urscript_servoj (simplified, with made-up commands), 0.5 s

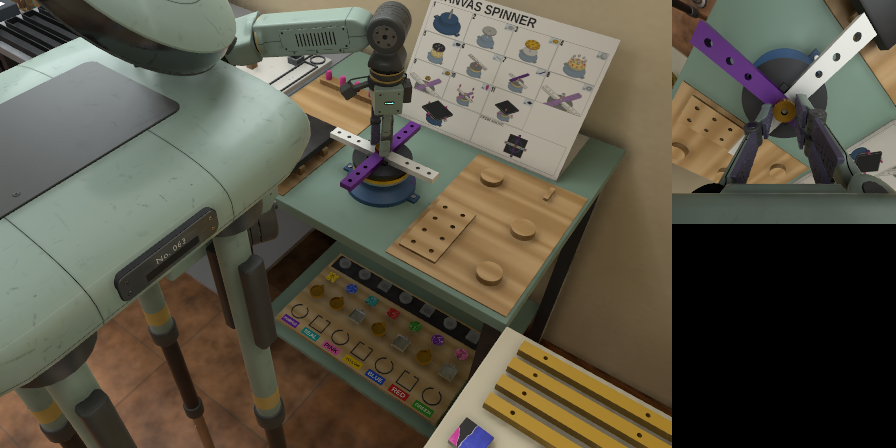R joints -59 103 68 122 66 101 159, 595 -34 107, 0 0 -100, 73 68 0, 28. Torso joints 618. Base. Camera -212 -548 836, 55 44 -71, 61 -79 -1
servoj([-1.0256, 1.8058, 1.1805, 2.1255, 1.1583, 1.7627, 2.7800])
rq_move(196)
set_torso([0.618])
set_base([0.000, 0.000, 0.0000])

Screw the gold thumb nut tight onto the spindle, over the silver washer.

servoj([-1.0259, 1.8017, 1.1797, 2.1282, 1.1614, 1.7640, 2.7963])
rq_move(164)
